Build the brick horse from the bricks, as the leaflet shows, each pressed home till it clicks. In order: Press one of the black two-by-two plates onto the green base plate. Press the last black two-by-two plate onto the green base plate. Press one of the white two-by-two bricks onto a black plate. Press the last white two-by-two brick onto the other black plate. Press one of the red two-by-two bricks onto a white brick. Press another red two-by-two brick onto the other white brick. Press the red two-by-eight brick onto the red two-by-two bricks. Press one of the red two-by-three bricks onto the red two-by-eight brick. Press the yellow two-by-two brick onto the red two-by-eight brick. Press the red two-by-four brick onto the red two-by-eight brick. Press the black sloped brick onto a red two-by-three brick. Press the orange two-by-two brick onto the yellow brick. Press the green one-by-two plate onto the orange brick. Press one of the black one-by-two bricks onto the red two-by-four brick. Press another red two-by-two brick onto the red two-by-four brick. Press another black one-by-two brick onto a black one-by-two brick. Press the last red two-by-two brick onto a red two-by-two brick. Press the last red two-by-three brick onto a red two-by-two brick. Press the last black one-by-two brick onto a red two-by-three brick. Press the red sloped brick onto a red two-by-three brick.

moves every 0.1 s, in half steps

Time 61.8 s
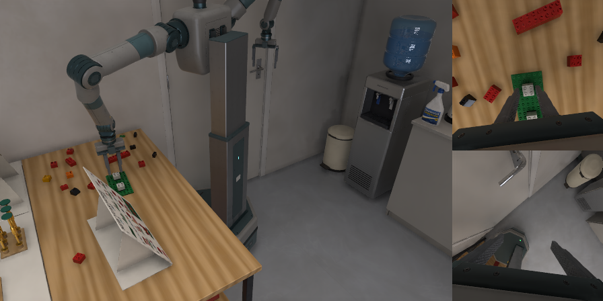C532 R558681794500600500596500473128e574533775 L358749599499600500588501547043e366607559

L444470541500456500500
L432480552502436500511
L424486557502422500500
L419488560500416500500
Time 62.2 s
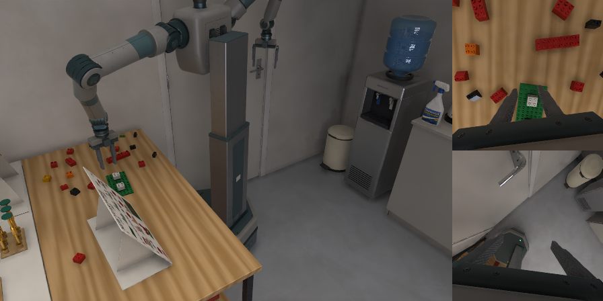C532 R558682794500600500596500473128e574533775 L348745607500600500569500573054e365608561

L419490562500414500500
L419490562500414500500
L419492562500414500500
L419494560500414502500
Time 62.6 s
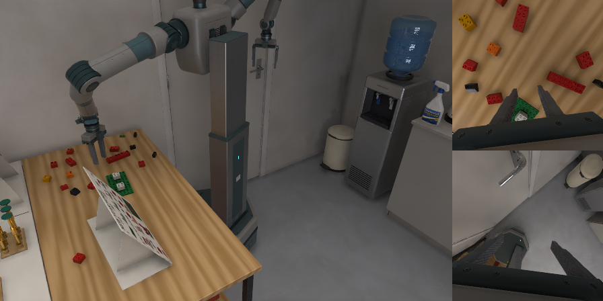C532 R558682794500600500596500473128e574533775 L334743617500600500525500597054e361615564

L419496562500414502500
L419498562500414502500
L419500562500414500500
L419502562500414500500e466552550
